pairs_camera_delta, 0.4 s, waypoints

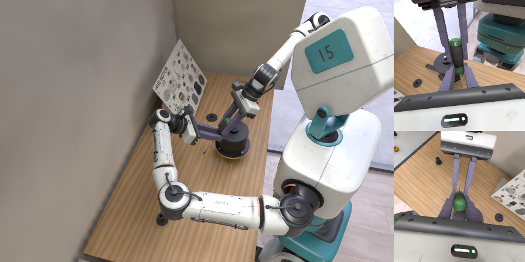R 102 -10 1061, -48 68 56, -26 -72 65, 33. L 83 15 1081, 81 20 55, 26 72 -64, 27. Base. Camera 1052, -4 -66 -75

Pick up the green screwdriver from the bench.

R: position x=+0 y=+0 z=+0 rotation rx=+0.1 ry=+0.0 rz=+0.1 grip=-33 | L: position x=+0 y=+0 z=+0 rotation rx=+0.0 ry=+0.0 rz=+0.1 grip=+23
